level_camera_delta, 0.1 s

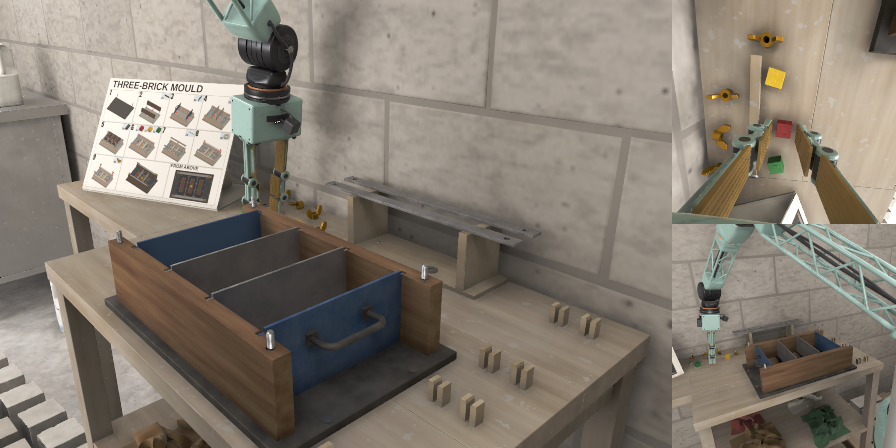R -158 412 1197, -9 99 11, -78 0 -63, 40. Base. Camera 448, -1 35 94, 100 2 0

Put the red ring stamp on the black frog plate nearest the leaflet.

R500500500500500500476 B500500500
